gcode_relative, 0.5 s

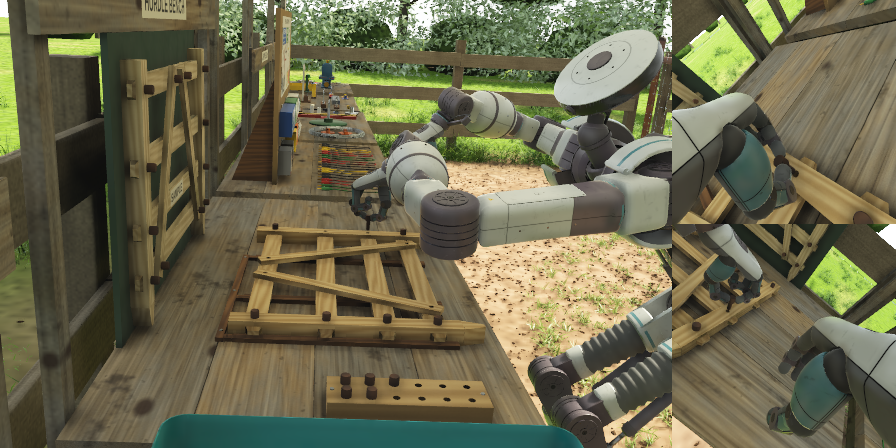R 528 -424 159, -1 0 -100, 98 17 -1, 52, tips 21 22 153, 30 94 155, 5 94 155. L 686 -215 72, 3 -2 -100, -84 55 -3, 3, tips 24 -40 133, 27 -73 136, 9 -55 81. Base. Camera 834 1540 588, -3 -96 -29, -100 2 5

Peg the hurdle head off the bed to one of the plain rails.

T1 G91 G1 X0.0 Y0.0 Z0.0 A0.0 B0.0 C0.0 S51.7
T2 G91 G1 X0.1 Y0.1 Z-24.1 A0.0 B0.0 C0.0 S0.0
